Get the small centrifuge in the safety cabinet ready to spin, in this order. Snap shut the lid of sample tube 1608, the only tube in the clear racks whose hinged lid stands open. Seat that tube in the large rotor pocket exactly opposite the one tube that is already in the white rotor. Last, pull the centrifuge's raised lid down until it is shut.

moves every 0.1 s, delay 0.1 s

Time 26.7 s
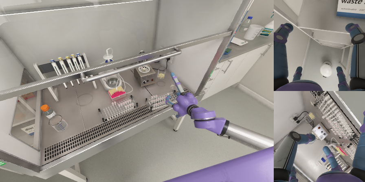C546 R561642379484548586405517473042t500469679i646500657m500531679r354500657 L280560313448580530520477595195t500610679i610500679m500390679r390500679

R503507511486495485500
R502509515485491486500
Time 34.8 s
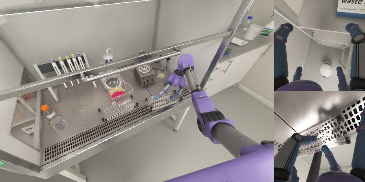C546 R563668406479597486558500418028t500476679i644500659m500524679r356500659 L280560313448580530520477595195t500610679i610500679m500390679r390500679

R501506500t500501499i502500498m500498499r498500498
R500506500t500500501m500501501
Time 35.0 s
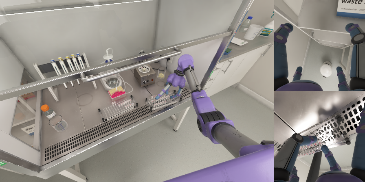C546 R563669406479597486558500418024t500478678i643500660m500521678r357500660 L280559313448580530520477595195t500610679i610500679m500390679r390500679

R500505500t500500501
R500504500i503500497m500501501r497500497
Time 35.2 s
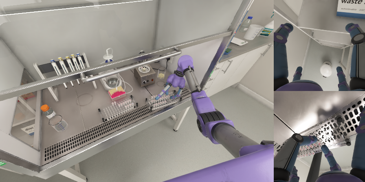C546 R563670406479597486558500418026t500477679i643500660m500523679r357500660 L280560313448580530520477595195t500610679i610500679m500390679r390500679

R500502500499500501500
hold
